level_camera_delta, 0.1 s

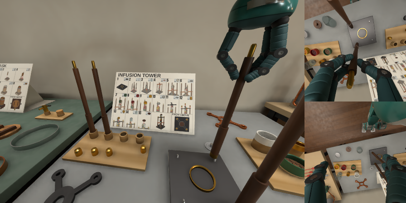R 329 -90 -37, 0 100 0, -96 0 27, 126, tips 0 -75 146, 12 74 147, -12 74 147. L 200 31 234, 4 100 -2, -91 4 41, 2, tips 0 11 144, 12 -12 147, -12 -4 145. Base. Head 15 23. Camera 1074, 0 39 92, 100 0 0

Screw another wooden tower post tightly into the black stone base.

R500500500t500500500i500500500m500500500 L502502500498499500498t500484492i500520491m500505498 B500500500 E500500
